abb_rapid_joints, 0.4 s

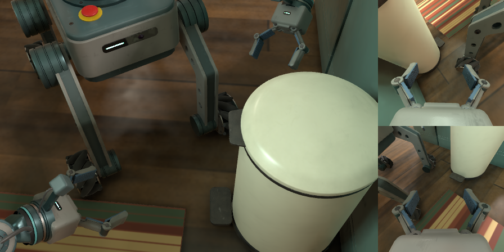R joints 44 18 -28 34 -87 82 -127, 408 -157 245, -22 86 -46, 98 19 -11, 96. L joints -2 9 26 73 86 -72 37, 269 287 246, 46 -71 -53, -89 -35 -30, 96. Torso joints 66. Base. Camera 783 -152 913, -54 23 -81, 44 90 -4
T_ROB_R: MoveAbsJ [43.7,18.0,-27.7,34.4,-87.2,81.8,-126.7], vmax, fine, tool0;
T_ROB_R: g_MoveTo 96.0;
T_ROB_L: MoveAbsJ [-1.9,8.6,25.7,73.5,86.0,-72.4,36.6], vmax, fine, tool0;
T_ROB_L: g_MoveTo 96.0;
Set_torso [66.2];
Set_base [0.0,0.0,0.0];

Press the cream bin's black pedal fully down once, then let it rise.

T_ROB_R: MoveAbsJ [43.6,18.1,-27.8,34.7,-87.3,81.7,-126.6], vmax, fine, tool0;
T_ROB_L: MoveAbsJ [-1.9,8.6,25.8,73.5,86.1,-72.4,36.6], vmax, fine, tool0;
Set_base [46.1,10.6,11.0];
